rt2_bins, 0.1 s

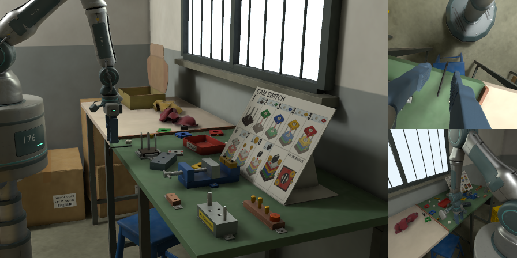R 352 234 38, 0 0 -100, -70 72 0, 44. Base. Camera 1286 -1168 509, -37 89 -25, 92 38 1

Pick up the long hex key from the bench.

0 128 128 128 128 128 128 130 128 128 128
